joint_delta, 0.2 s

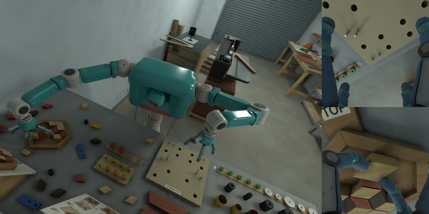R joints 62 63 -61 40 -91 82 -34, 531 -591 51, 0 0 -100, -93 -38 0, 27, tips 0 -21 112, 96 0 108, 0 19 112, -95 0 108. L joints 87 81 -68 118 -73 93 -33, 389 308 238, 0 0 -100, 0 -100 0, 126, tips 0 73 123, 73 0 123, 0 -73 123, -73 0 123. Torso joints 474. Base. Camera 923 103 893, -75 -6 -66, -25 95 19

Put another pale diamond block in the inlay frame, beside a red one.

R492504501515501494508485t500511492i503500498m500482488r497500497 B500500500
